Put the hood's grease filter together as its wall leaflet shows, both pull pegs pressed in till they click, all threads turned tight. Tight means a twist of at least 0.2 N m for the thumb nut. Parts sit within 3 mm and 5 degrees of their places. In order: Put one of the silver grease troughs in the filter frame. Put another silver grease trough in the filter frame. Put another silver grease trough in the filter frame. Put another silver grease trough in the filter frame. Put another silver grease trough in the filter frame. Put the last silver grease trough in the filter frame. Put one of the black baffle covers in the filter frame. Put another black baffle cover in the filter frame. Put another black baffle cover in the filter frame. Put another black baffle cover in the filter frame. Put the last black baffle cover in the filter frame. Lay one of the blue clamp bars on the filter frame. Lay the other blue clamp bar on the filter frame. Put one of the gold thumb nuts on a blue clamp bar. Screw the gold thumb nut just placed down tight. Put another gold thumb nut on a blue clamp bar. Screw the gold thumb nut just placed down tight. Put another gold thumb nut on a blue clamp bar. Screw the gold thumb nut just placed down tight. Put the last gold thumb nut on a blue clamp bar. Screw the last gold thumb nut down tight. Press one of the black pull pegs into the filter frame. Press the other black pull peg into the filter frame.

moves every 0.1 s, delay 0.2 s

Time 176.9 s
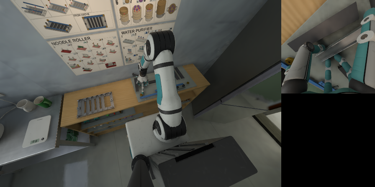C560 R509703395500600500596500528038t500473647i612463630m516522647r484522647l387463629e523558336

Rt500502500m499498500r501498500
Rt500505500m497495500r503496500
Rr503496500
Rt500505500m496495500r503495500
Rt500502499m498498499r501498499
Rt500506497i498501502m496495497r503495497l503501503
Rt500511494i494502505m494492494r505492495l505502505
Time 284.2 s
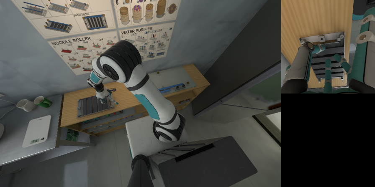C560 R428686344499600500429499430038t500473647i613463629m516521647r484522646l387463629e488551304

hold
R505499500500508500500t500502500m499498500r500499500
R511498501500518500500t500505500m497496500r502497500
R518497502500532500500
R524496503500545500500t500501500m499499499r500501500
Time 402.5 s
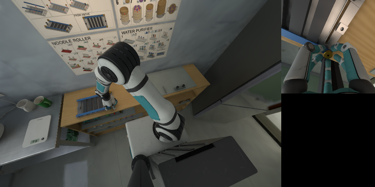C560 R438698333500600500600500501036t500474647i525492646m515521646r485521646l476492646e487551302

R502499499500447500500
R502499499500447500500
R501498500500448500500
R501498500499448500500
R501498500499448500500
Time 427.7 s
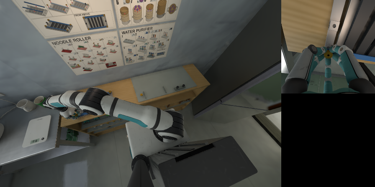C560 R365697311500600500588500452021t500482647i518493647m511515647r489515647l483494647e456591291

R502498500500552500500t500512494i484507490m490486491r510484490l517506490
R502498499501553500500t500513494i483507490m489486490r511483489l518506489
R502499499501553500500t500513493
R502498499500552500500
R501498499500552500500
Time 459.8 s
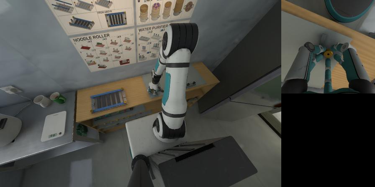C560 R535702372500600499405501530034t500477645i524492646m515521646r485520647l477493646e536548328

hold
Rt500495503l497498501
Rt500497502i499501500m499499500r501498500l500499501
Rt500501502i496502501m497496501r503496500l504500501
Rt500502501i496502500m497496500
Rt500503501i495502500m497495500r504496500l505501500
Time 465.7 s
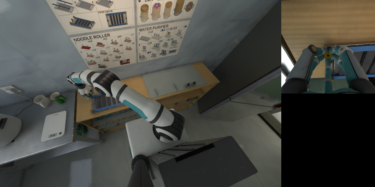C560 R384696358500600500574500432020t500482646i517495646m511515646r489515646l483495646e465589312

hold
hold
R501499500500522500500
R501499499500543500500
R501499499500552500500t499513493i484504491l519503489
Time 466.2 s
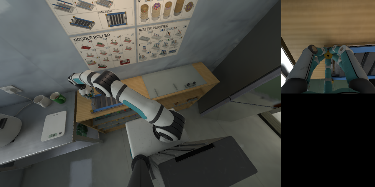C560 R384697358500600500571500430020t500483646i517495646m511515646r490515646l483495646e465590313

R501499499500553500500
R501499499500553500500
R501499499500552500500
R501499499500552500500
R501499499500552500500
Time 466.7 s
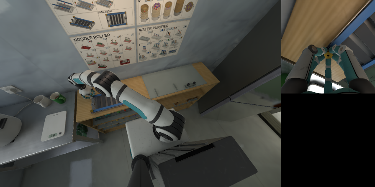C560 R384697358500600500484500401020t500482646i517494646m511515646r490515646l483495646e465590313

R501499499500552500500t499513493i485506491l519502489
R501499499500553500500
R501499499500553500500
R501499499500552500500
R500499499500552500500
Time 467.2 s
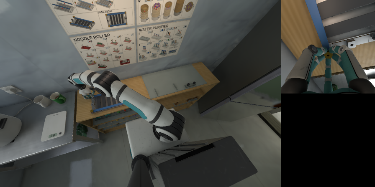C560 R384697358500600500414500449020t500482646i517494646m511515646r490515646l483495646e465590313

R500499499500553500500
R501499499500553501500
R501499499500552501500
R501499499500552500500
R500499499500552500500
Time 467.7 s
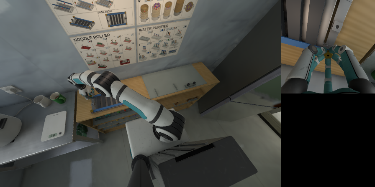C560 R384697358500600500410500543020t500482646i517494646m511514646r490514646l483494646e465590313

R500499499500552501500
R501499499500553501500
R501499499500553500500
R501499499500552500500
R501499499500552500500
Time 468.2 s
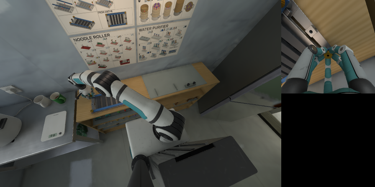C560 R384697358500600500485500599020t500482646i517494646m511515646r489514646l483494646e465590313

R501499499500553501500
R501499499500553501500
R500499499500552500500
R500500499500552500500
R501500499501552500500t500508496i492503496m494492495r506491495l511502495
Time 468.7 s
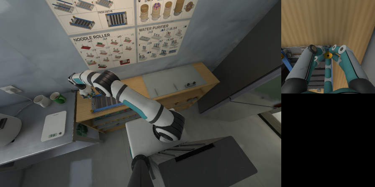C560 R384697358500600500579501561020t500482646i517494646m511515646r489514646l483494646e465590313

R501499499500553500500t500501500i499500500m499499500r501499500l501500500
R501500499500548500500t500499500i501500500m500501500r500501500l499500500
R501500499500529500500r499500500
Rt500499499i500500499m500500499r499500499l500499499
Rt500499499i501500499m500500499l499499499
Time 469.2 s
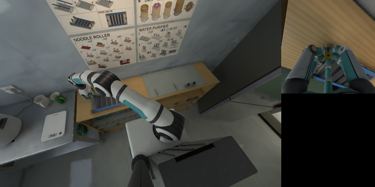C560 R384697358500600500598500480023t500481647i518494647m512516647r489516647l482495647e465590313

Rt500495500i504499500m502503499r497503499l496498500
R501499499500498500500t500494500i507498500m503505499r495505499l494497500
R501498499500483500500m503505500r496504500l495498501
R501498500500462500500i503499501m501503501r498503501
R502498500500450501500m500501501
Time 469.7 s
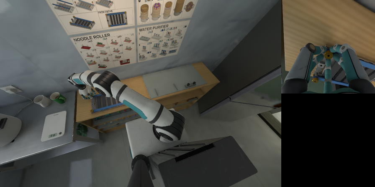C560 R384698358500600500597500476032t500476646i523492646m515520646r486519646l477492646e465590313

R502499500500448501500
R502498500500448500500
R501499499500448500500
R501499499500448500500
R501498499500448500500
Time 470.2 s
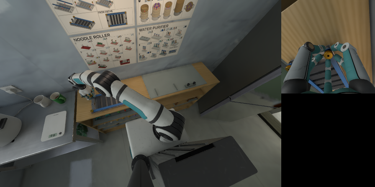C560 R384698358500600500578500562036t500474646i525492647m515522647r484521647l476492647e465590313

R501498500500447501500
R502499500500447501500
R502499500500448500500
R501498499500448500500
R501498499500448500500
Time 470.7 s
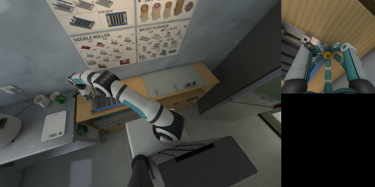C560 R384698358500600500502500600036t500474646i525492647m515521647r484521647l476492647e465590313

R501498499500448500500
R501499499500448500500
R502499499500447500500
R502499499500447500500
R501498499500448500500
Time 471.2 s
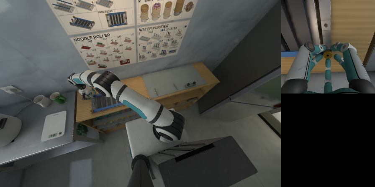C560 R384697358500600499419501559036t500474646i525492647m515521647r484521647l476492647e465590313

R501498499500448500500
R501498500500448501500
R502499500500448501500
R502499499500448500500
R501498499500447500500
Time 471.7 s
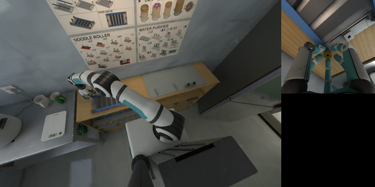C560 R384697358500600500410500457036t500474646i525492647m515521647r484521647l476492647e465590313

R501498499500447500500
R501499500501448500500
R501499499500448501500
R501498499500448500500
R502498500500448500500t500501501i497501500m499498500r502497500l503501500
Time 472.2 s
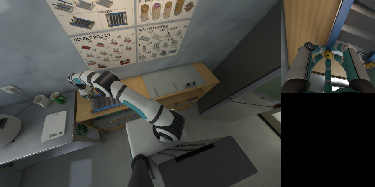C560 R384697358501600500485500401036t500474646i525492647m515521647r484521647l476492647e465590313

R502499499500448500500t500504501i495502500m497496500r503495500l505502500
R502499499500450501500i494502500m497496500r504495500l505502500
R501498499500467501500t500505500i494502500m497495500r504495500l505502500
R501498500500487500500t500506500i494502500m497495500r504495500l505502500
Rt500506500i494502500m497495500r504495500l506502500
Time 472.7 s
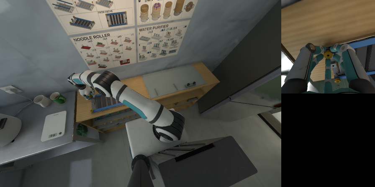C560 R385697358500600500566500425029t500477647i521493647m513519647r487518647l479493647e465590313

Rt500501499i497501499m499498499r502498499l502501499
R501499499500503500500t500505496i491503494m495493495r506492494l509502495
R501500499500520500500t500510494i484505490m491487491r510486490l515504491
R501499499500540501500t500513492i480506487m488484488r512483487l519506488
R501499499501550501500t500513493i481507488m489485489r511484489l518505489
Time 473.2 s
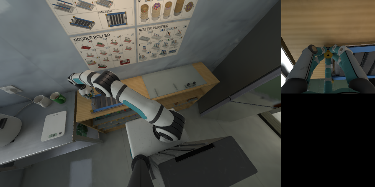C560 R384697358501600500571500429021t500481646i518494647m511516647r490515647l483495647e465590313

R501498500500552500500
R501498499500552500500t500512494i482508489m490486490
R501498499500553500500l518504490
R501498499500553500500
R501498499500552500500
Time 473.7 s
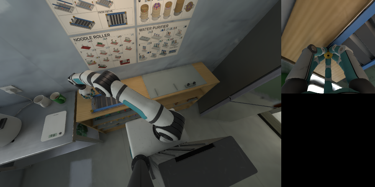C560 R384697358500600500486500401020t500482646i517494647m511515646r490514647l483495646e465590313

R501498499500552500500
R501498499500553500500
R501498499500553500500m490486491r510484489l518503489
R501498499500552500500
R501498499500552500500
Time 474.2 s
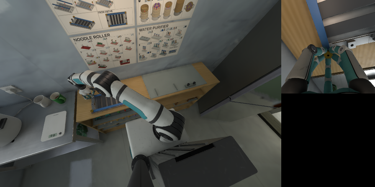C560 R384698358500600500415500448020t500482646i517494647m511515646r490514647l483495647e465590312

R501498499500552500500
R501498499500552501500
R501498499500553501500
R501498499500553500500
R501499499500552500500
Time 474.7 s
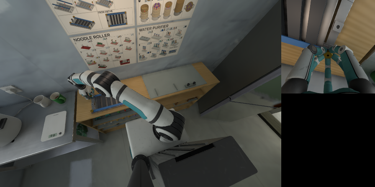C560 R384698358500600500409500541020t500481646i517494647m510515646r489513646l483494646e465590313

R501499499500552500500
R501498499500553501500
R501498499500553501500
R501498499500552500500i482508489m492485491r512485489l519504489
R501499499500552500500
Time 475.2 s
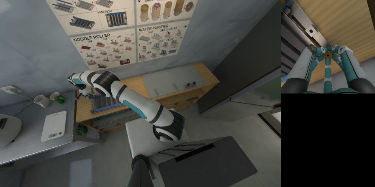C560 R384698358500600500483500599020t500482646i517494647m510515646r489513647l483494646e465590313

R500499499500552500500
R500498499500553501500
R500498499500553501500
R500499499500552500500
R500499499501552500500t500508496i489505494m495491495r507490494l512502494
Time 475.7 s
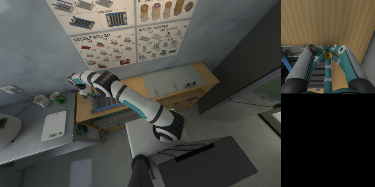C560 R384698358500600500578500562020t500482646i517494647m510515646r490514647l483495646e465590313

R500498499501553500500t500501499i498501499m499498499r501498499l502500499
R501499499500549500500t500499500i501500500m500501500r499500500l499500500
R501499500500531500500r499500500
Rt500499500m500500499l499499500
Rt500499500i501500500r499500500
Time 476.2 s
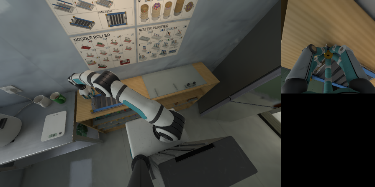C560 R384698358500600500597500476023t500481646i519494647m512516647r489516647l482495647e465590313

Rt500496500i504499499m502503499r498502499l496498499
Rt500494500i507498499m504505500r495506499l494498500
R501499499500487501500i505498500l495498500
R501498499500466501500r497504500
R502498500500452500500m501500500r499501500
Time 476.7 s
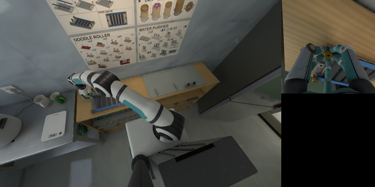C560 R384698358500600500596500472029t500477646i522493646m513519646r487518647l478493646e465590313

R502499500500448500500
R502499499500447500500
R501498499500447500500
R501498499500448500500
R501499500500448500500
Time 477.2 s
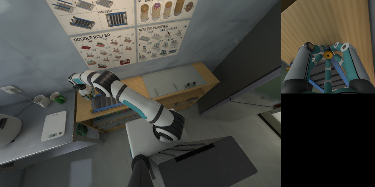C560 R385698358500600500586500551037t500474646i525492647m516521646r484521646l476492647e465590313

R502499500500448501500
R502498499500448500500
R501498499500448500500
R501499499500447500500
R501499500500447500500
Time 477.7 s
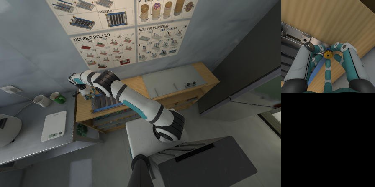C560 R385697358500600500507500600037t500474646i525492647m516521646r484521646l476492647e465590313

R501498500500448500500
R501498499500448500500
R502498499500448500500
R502499499500448500500
R501499499500448500500
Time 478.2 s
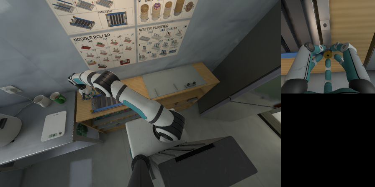C560 R384697358500600500415500553037t500474646i525492647m516521646r484521646l476492647e465590313

R501499499500448500500
R501498499500447500500
R502498499500447500500
R501498500500448500500
R501499500500448500500
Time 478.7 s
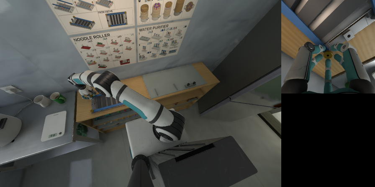C560 R384697358501600500408500460037t500474646i525492647m516521646r484521646l476492647e465590313

R501499499500448500500
R502498499500448501500
R502498499500448501500
R502498500500448500500
R501499499501447500500t500501500i498501500m499499500r501499500l501501500
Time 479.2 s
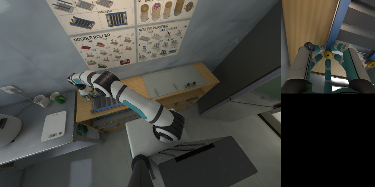C560 R385697358500600500481500402037t500474646i525492647m516521646r484521646l476492647e465590313

R501499499500447500500t500505500i495502500m497497500r503496500l505502500
R501498499500448500500i495502500m497497500
R501499500500464501500t500505500i494502500m497496500r503496500l505501500
R501499499500484501500t500505500i494502500m497496500r503496500l505501500
Rt500505500i494502500m497496500r503496500l505501500
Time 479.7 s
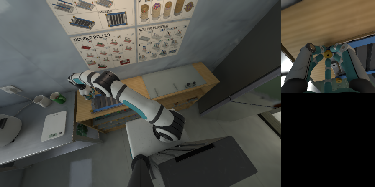C560 R384697358500600500569500428029t500478646i521493647m514518647r486518647l479494647e465590313

Rt500501500i499500499m497496500r503496500l505502500
R502499499500501500500t500502499i496501498m498498499r501498499l503501499
R502499499500516500500t500507496i489504494m494492495r505493495l509503494
R501499500500537500500t500511494i484506491m492488492r508489492l514505491
R501499500500549500500i484506491m492488492l515504491
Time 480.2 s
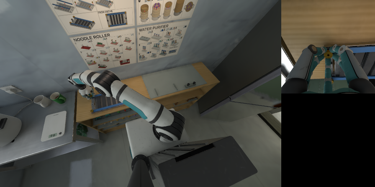C560 R384697358500600500574500432023t500481647i519494648m512516648r489515647l482494648e465589313

R501498499500552500500t500511494i483507490m491487491r508488492l516504491
R501498499500552500500t500512494i481507489m490486490r509486491l518504490
R501498499500552500500t500513493l519504489
R501498499500553500500m490486490
R501498499500553500500i481508488
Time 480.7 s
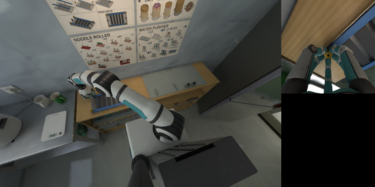C560 R385698358500600500500500400020t500482646i517494647m511515646r490515646l483495646e465590313

R501498499500552500500
R501498499500552500500
R501498499500553500500
R501498499500553500500
R501498499500552500500
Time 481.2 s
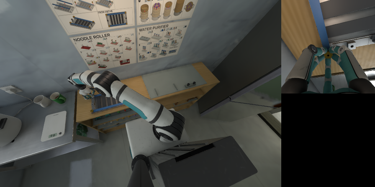C560 R384698358501600500412501453020t500482646i517494647m511515646r489514646l483495646e465590313

R501498499500552501500
R501498499500552501500
R501498499500553500500i482508489m491485490l519503489
R501498499500553500500
R501498499500552500500
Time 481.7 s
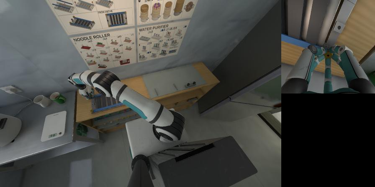C560 R385698358500600500411500546020t500482646i517494647m510515646r489514646l483495646e465590313

R501498499500552500500
R501498499500553500500
R501498499500553501500
R501498499500552501500
R501498499500552500500
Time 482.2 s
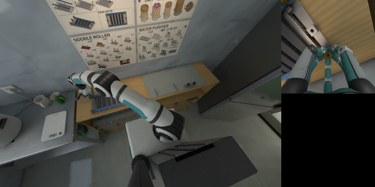C560 R385698358501600500479501598020t500482646i517494647m510515646r489514646l483493646e465590313

R501498499500552500500i482508489r509485490l519505489
R501498499500552500500
R501498499500553500500
R501499500501553500500
R501499499501552500500t500509496i487506493m494489494r507489494l513504493
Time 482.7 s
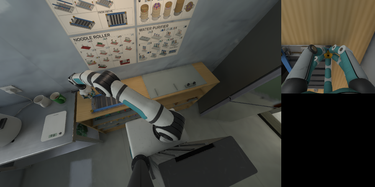C560 R385698358500600499576500565020t500482646i517494647m511515646r489514646l483494646e465590313

R501498499500552500500t500503499i496502498m498497498r502497498l504501498
R501499499500551500500t500499500i501500500m500501500r500501500l500499500
R501499500500535500500r499500500l499499500
R502499499500515500500m500500499r499500500
Rt500499499i500500499m500500499l499499499
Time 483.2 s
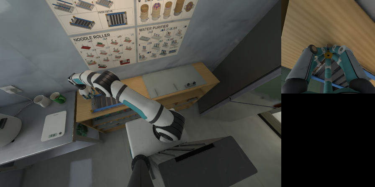C560 R384698358500600500599500484022t500482647i518494647m512516647r489516646l482494647e465590313

Rt500496499i503499499m502502499r498502499l497499499
Rt500493500i507498499m504505500r496505499l494498500
Ri508498500r497505500
R501498500t500497501i504499501m502503501r498503501l496499501
Ri501500500
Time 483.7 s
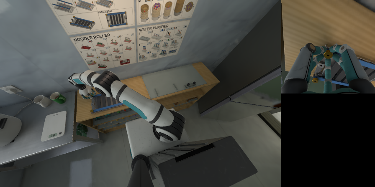C560 R385698358500600500596500472029t500477646i521492646m513518646r487518646l479492646e465590313

R502498500
hold
hold
hold
R501499499500478500500
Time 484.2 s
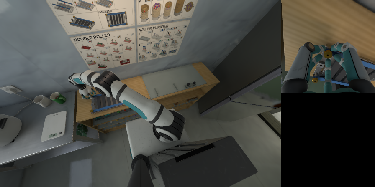C560 R385698358500600500596500472036t500474647i525492646m515521647r485521647l475491647e465590313

R501499499500456501500
R501499499500448501500
R501498500500448500500
R502499499500448500500
R501499499500448500500
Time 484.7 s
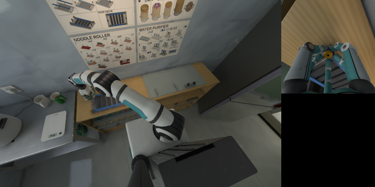C560 R385698358500600500591500540036t500474647i525492646m515521647r485521647l475491647e465590313

R501498499500448500500
R501498499500447500500
R501498500500447501500
R501499500500448501500
R502499499500448500500
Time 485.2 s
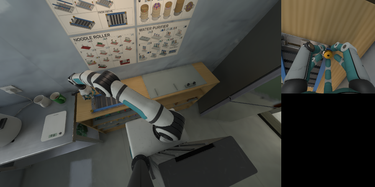C560 R385698358500600500527500596036t500474647i525492646m515521647r485521647l475491647e465590313

R502499499500448500500
R501498499500448500500
R501498500500448500500
R501499499500447500500
R502499499500447500500
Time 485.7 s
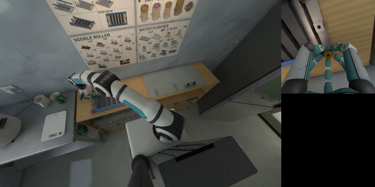C560 R384697358500600500429500570036t500474647i525492646m515521647r485521647l475491647e465590313

R502499499500448500500
R501498500500448500500
R501498500500448500500
R501499499500448500500
R501499499500448501500
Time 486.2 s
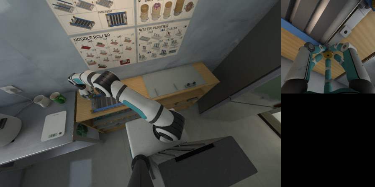C560 R385698358501600500400501490036t500474647i525492646m515521647r485521647l475491647e465590313

R501499499500448501500
R502498499500448500500
R502498499501447500500
R501498499501447500500
R501499499500448500500
